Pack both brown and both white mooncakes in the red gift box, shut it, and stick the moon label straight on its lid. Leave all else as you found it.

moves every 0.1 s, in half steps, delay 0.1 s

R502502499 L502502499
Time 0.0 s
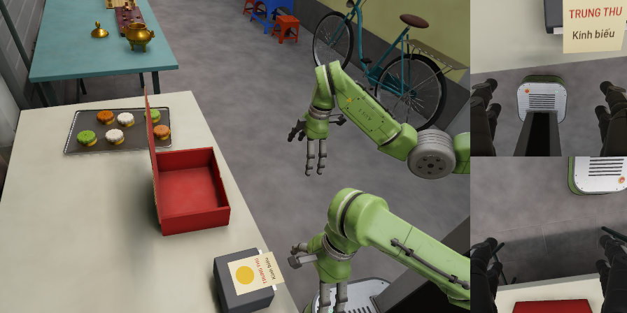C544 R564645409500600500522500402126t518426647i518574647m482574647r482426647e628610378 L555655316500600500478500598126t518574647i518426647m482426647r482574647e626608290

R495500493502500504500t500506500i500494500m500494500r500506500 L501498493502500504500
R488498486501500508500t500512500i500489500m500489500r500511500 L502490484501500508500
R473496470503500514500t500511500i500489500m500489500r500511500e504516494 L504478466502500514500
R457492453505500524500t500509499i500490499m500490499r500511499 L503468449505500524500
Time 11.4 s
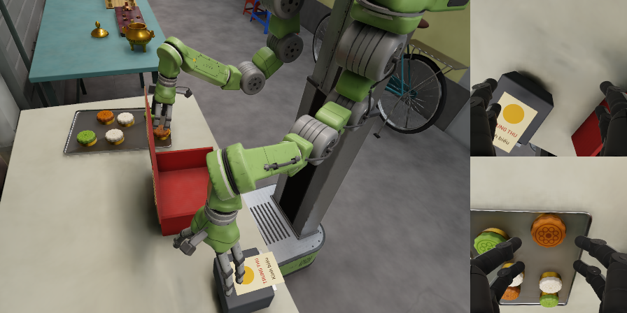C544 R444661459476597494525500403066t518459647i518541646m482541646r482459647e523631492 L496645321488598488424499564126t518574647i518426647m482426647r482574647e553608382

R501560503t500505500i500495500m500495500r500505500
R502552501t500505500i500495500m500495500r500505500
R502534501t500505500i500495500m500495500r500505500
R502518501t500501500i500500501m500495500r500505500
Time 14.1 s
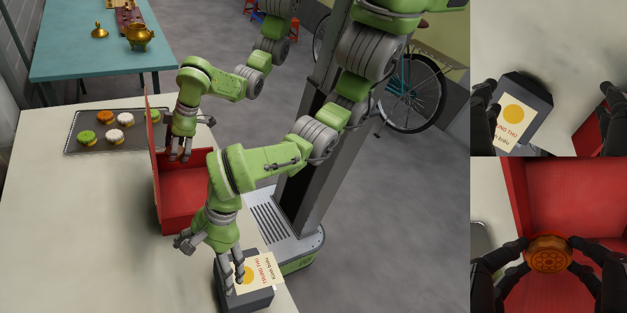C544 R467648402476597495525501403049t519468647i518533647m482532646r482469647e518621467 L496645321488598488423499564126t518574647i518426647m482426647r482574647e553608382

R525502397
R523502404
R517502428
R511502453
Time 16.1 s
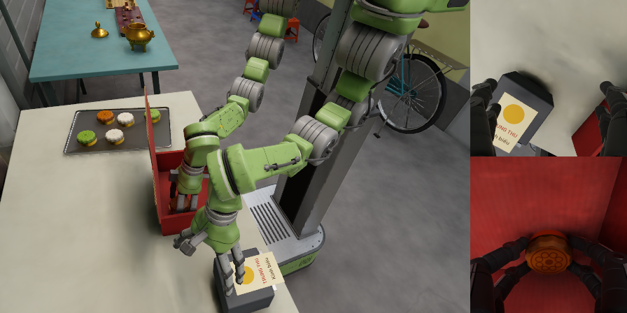C544 R473673376476597494525500403049t519468647i518533647m482532647r482469647e518623450 L496645321488598488424499564126t518574647i518426647m482426647r482574647e553608382

hold
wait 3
R501502503t500503499i500496499m500496499r500504499 Lt500494500i500506500m500506500r500494500
R501504503t500499500i500499500m500499500r500501500 Lt500489500i500511500m500511500r500489500
Ri500501500m500501500r500499500 Lt500489500i500512500m500512500r500488500
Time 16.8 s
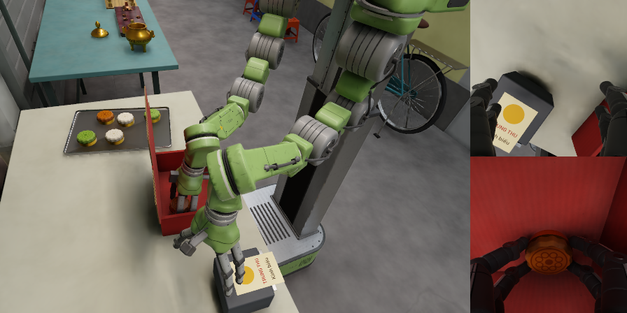C544 R473674376476597494525500403050t519468647i518533647m482532646r482469647e518623450 L496645321488598488424499564126t518573647i518427647m482427647r482573647e553608382

Rt500498500i500502500m500502500r500498500 Lt500491500i500511500m500511500r500489500
Rt500498500i500502500m500502500r500498500 Lt500493500i500511500m500511500r500489500
R499500502t500497500i500503500m500503500r500497500 Lt500495500i500511500m500511500r500489500
R499486502t500492500i500509500m500508500r500491500 Lt500495500i500511500m500511500r500489500
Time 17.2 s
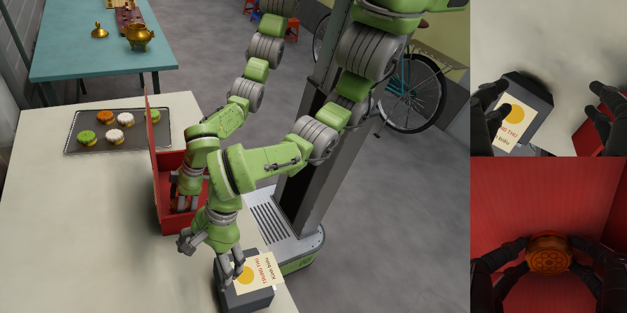C544 R473674376476597494525500403054t519465647i518535646m482534647r482467647e518624450 L496645321488598488424499564101t518559647i518442647m482442647r482558647e553608382

R499466502t500493500i500509500 Lt500494500i500511500m500511500r500489500
R501436503i500505500r500494500 Lt500492500i500511500m500511500r500489500
R500412506i500501500 Lt500491500i500511500m500511500r500489500
R498404520i500499500 Lt500491500i500512500m500512500r500488500
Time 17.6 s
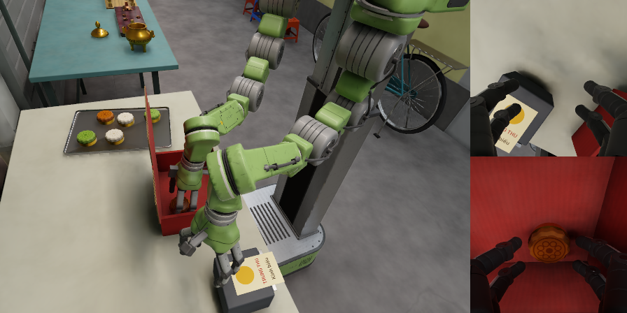C544 R472666377476597494525500403069t519458647i518543647m482541647r482459647e518622450 L496645321488598488424499564080t518552647i518456647m482456647r482544647e553608382

R492410537 Lt500491500i500512500m500512500r500488500
R485442567 Lt500492500i500512500m500512500r500488500
R479474592 Lt500490500i500511500m500511500r500489500
R476496606 Lt500488500i500506500m500506500r500494500
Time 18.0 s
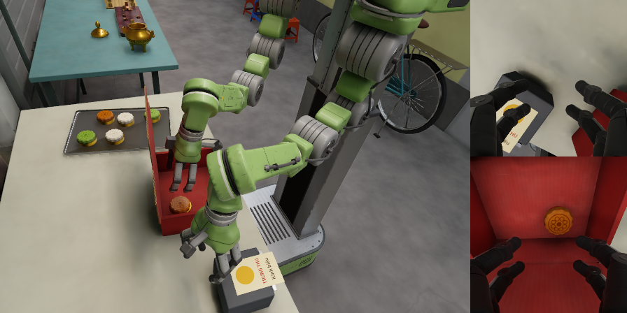C544 R471649382476597493525499403069t519458647i518543647m482542646r482458647e517618453 L496645321488599488424499564058t518542647i518468647m482468647r482532647e553608382

R476502608 Lt500488500i500504500m500504500r500496500
R475506610e511512571 Lt500498499i500503499m500503499r500497499e500502500
R473506609 Lt500492497i500515495m500515495r500485495
R474506607 Lt500497500i500501500m500501500r500499500
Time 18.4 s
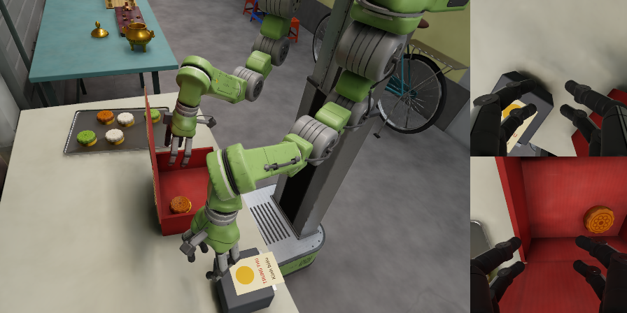C544 R465648407476597493525499403069t519458647i518542647m482542646r482458647e518623468 L496645321488599488424499564036t518528647i518476647m482476647r482524647e553609382

R476508608
R476506608 Lt500501501i500496502m500496502r500504502
R474506607 Lt500498501i500497501m500497501r500503501
R463508602 Lt500498500i500498500m500498500r500502500
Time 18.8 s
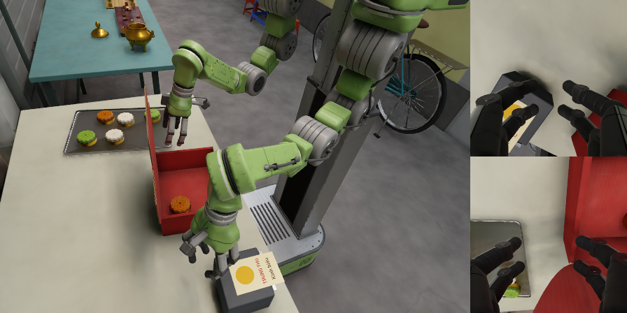C544 R460648430476597493525499403069t519458647i518542647m482542646r482458647e522626482 L496645321488599488424499564030t518525647i518479646m482479646r482521646e553609381

R447512592
R427516569
R410520544
R401522521
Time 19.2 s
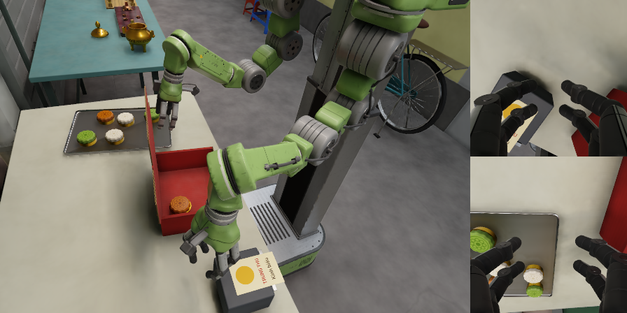C544 R448650448477597493525499403069t519458647i518542647m482542646r482458647e520627488 L496645321488598488424499564030t518523647i518477647m482477647r482523647e553609381

R396522502
R395522493
R396522491
R400522491
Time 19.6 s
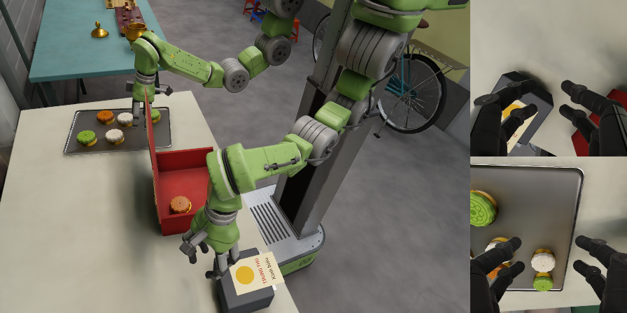C544 R426655450477597494525500403069t519458647i518542647m482542646r482458647e505625483 L496645321488598488424499564030t518523647i518477647m482477647r482523646e553609382

R406520491
R428516494
R455510496
R480504498 L502500501
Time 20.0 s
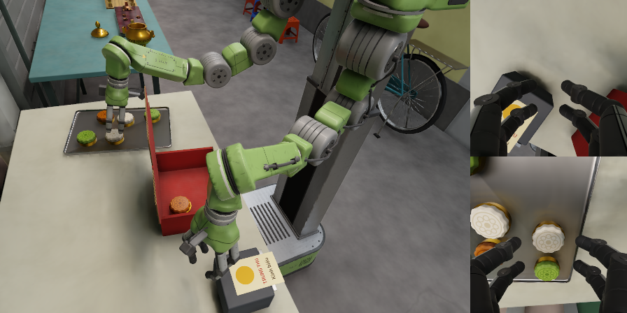C544 R406659449478597494525500403069t519458647i518542647m482542646r482458647e490619480 L495645321488598488424499564030t518523647i518477647m482477647r482523646e553609382

hold
hold
hold
R502514501t500503500i500497500m500497500r500503500
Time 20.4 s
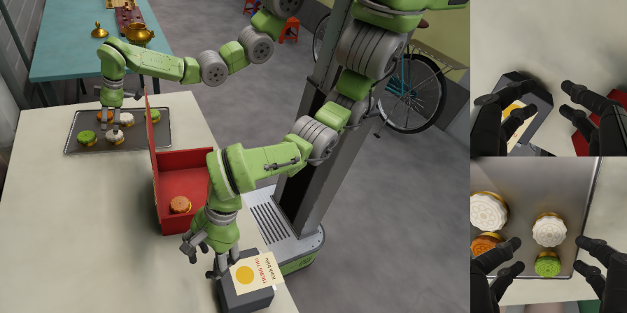C544 R404659448477597494525500403069t519458647i518542647m482542646r482458647e488618479 L496645321488598488424499564030t518523647i518477647m482477647r482523646e553609382

R503530499t500505500i500495500m500495500r500505500
R504548499t500505500i500495500
R504558499t500505500i500495500m500495500r500505500
R504552501t500505500i500495500m500495500r500505500
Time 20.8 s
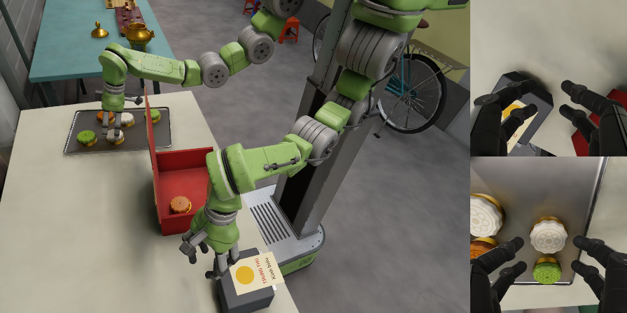C544 R404665448477597494525500403061t519462647i518539647m482538647r482462647e489620480 L495645321488598488424499564030t518523647i518477647m482477647r482523646e553609381

R502534501t500505500i500495500m500495500r500505500
R502518501t500505500i500495500m500495500r500505500
Rt500499500i500499500m500495500r500505500
Rt500499500m500500501r500505500
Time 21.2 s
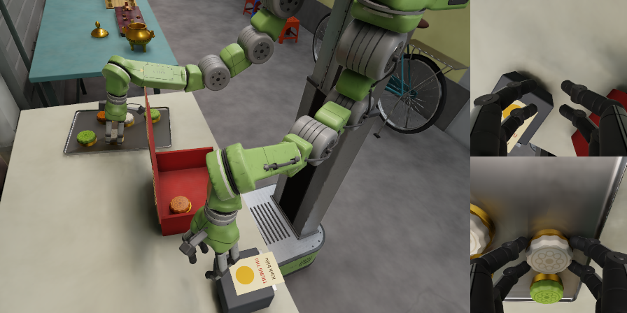C544 R404673448476597494525500403051t519467647i518534647m482533647r482467647e490622480 L495645321488598488424499564030t518523647i518477647m482477647r482523646e553609381

Rt500503499i500497499m500498499r500502499
Rt500507498i500491498m500492498r500508498
Rt500508499i500490498m500490498r500509498
hold
R500498500
R500484500
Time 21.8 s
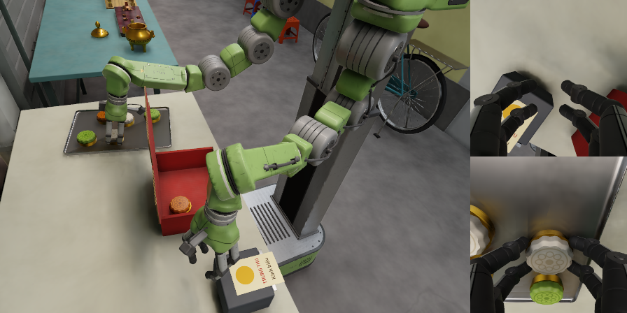C544 R404673448476597494525500403049t519468647i518533646m482532646r482469646e490622480 L495645321488598488424499564030t518523647i518477647m482477647r482523646e553609381

R502464501
R511436504
R527418507
R558430515
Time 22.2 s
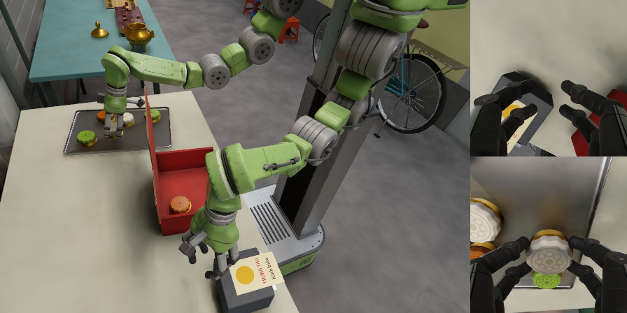C544 R406663448476597494525500403049t519468647i518533646m482532646r482469646e490621480 L495645321488599488424499564030t518523647i518477647m482477647r482523646e553609381

R588452520
R603470519
R607476514
R609480502
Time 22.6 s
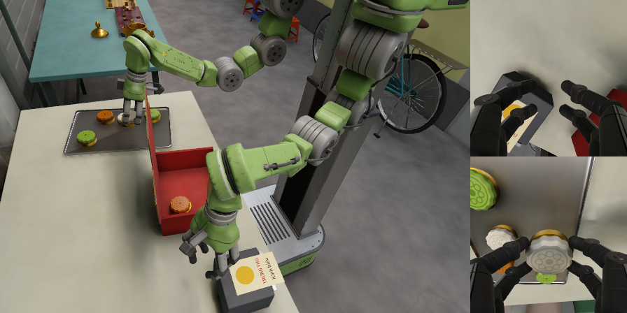C544 R424653452475597494525500403049t519468647i518533646m482532646r482469646e502624483 L496645321488599488424499564030t518523647i518477647m482477647r482523646e553609381

R609484483
R604488464
R596492449
R587494433
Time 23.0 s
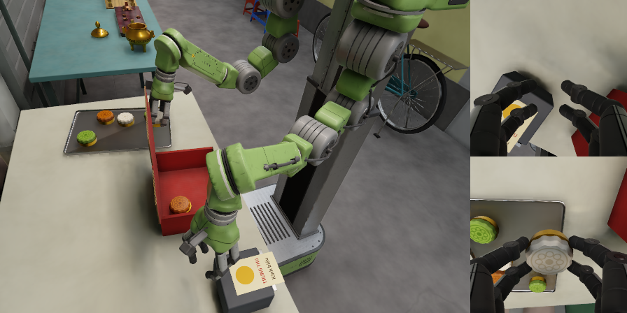C544 R447649447475597494525500403049t519468647i518533646m482532646r482469646e517627486 L496645321488599488424499564030t518523647i518477647m482477647r482523646e553609381

R578496422
R564496411
R550498403
R534500395
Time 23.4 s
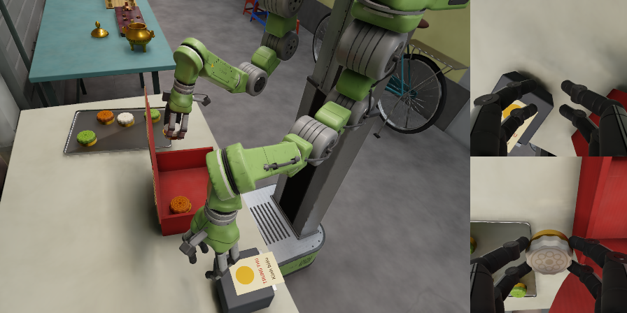C544 R460648432476597494525501403049t519468647i518533646m482532646r482469646e523627482 L495645321488598488424499564030t518523647i518477647m482477647r482523646e553609381

R522502394
R515500395
R513500401
R511500426
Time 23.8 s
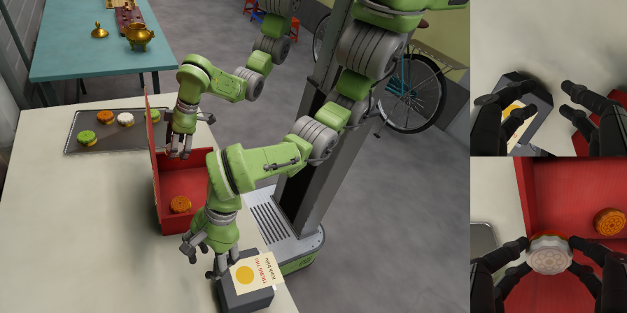C544 R466648406476597495525501403049t519468647i518533646m482532646r482469646e519624469 L495645321488598488424499564030t518523647i518477647m482477647r482523646e553609381

R509498452
R502498480
R501500496
R501502503
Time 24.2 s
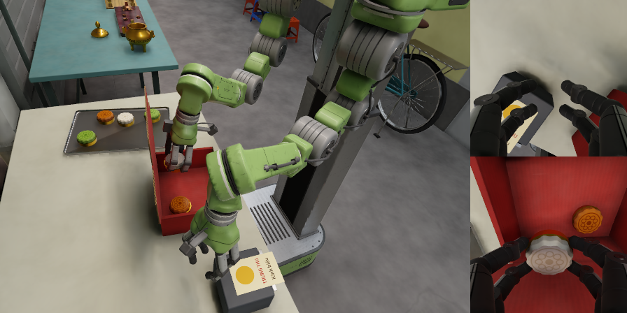C544 R467648397476597494525501403049t519468647i518533646m482532646r482469646e517622460 L496645321488598488424499564030t518523647i518477647m482477647r482523646e553609381

hold
hold
hold
R501512503
R501526503
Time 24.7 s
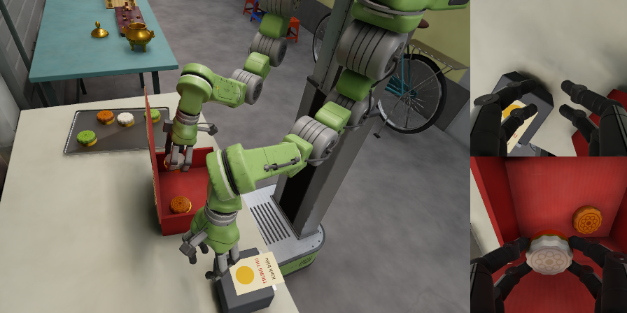C544 R467648397476597494525500403049t519468647i518533646m482532646r482469646e517622460 L496645321488598488424499564030t518523647i518477647m482477647r482523646e553609381

R501546503
R501564503
R501574503
R499574502
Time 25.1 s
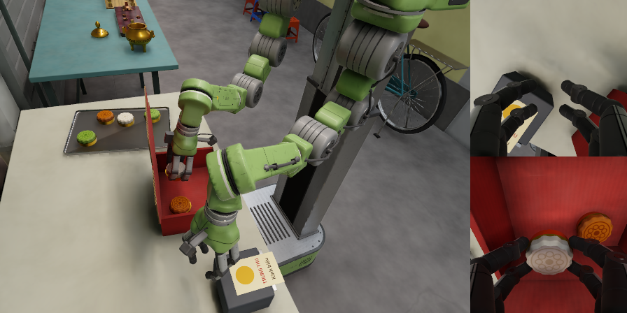C544 R467660397477597494525500403049t519468647i518533646m482532646r482469646e518627462 L496645321488598488424499564030t518523647i518477647m482477647r482523646e553609381

R501560503
R501544503
R501530503
R501520503
